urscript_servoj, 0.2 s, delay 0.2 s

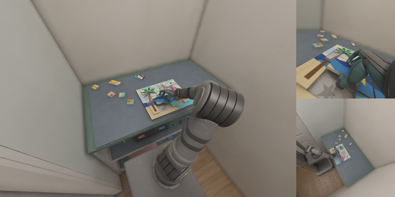R joints 80 15 33 122 61 54 -83, 403 -148 49, 12 51 -85, 99 1 15, 24, tips 13 14 91, 13 64 92, 5 38 53. Torso joints 474. Base. Camera 11 126 585, 61 -28 -74, -41 -91 0
servoj([1.4022, 0.2673, 0.5722, 2.1276, 1.0598, 0.9338, -1.4570])
rq_move(178)
set_thumb([0.013, 0.014, 0.091])
set_index([0.013, 0.064, 0.092])
set_middle([0.005, 0.038, 0.053])
set_torso([0.474])
set_base([0.000, 0.000, 0.0000])

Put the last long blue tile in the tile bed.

servoj([1.3996, 0.2842, 0.5675, 2.1305, 1.0500, 0.9364, -1.4647])
rq_move(227)
set_thumb([0.013, 0.022, 0.089])
set_index([0.014, 0.055, 0.089])
set_middle([0.005, 0.037, 0.054])
